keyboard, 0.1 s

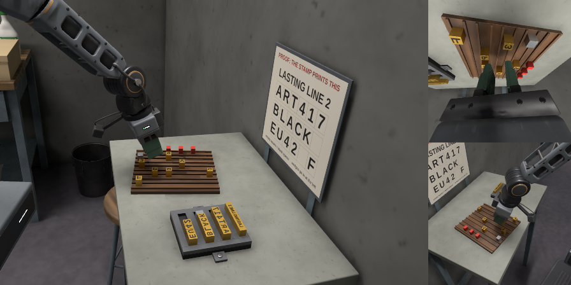R -118 435 795, 30 95 12, -43 3 90, 23. Camera 1369, 4 45 89, 100 -8 0

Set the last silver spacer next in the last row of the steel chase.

> a6 w10 e4 l1
